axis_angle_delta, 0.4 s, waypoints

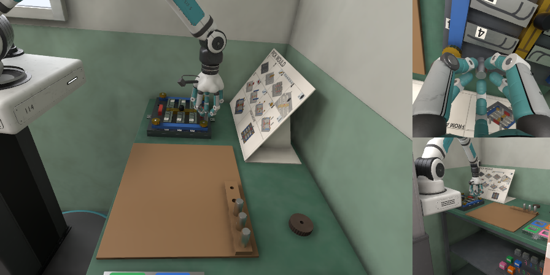R 562 289 75, 0 0 -100, 50 87 0, 28, tips 0 -22 147, 21 -7 146, 13 18 147, -13 18 147, -21 -7 146. Base. Camera 601 -517 502, -3 83 -56, 99 9 8

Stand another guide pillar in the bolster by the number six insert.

position: 0.5 -2.0 2.5; rotation: 0.00 1.00 -0.08 0.1; gripper: 2.8; index: -0.1 0.1 -0.1; middle: 0.0 -0.1 0.0; ring: 0.0 0.0 0.0; little: 0.0 0.0 0.0
base: 0.0 0.0 0.0
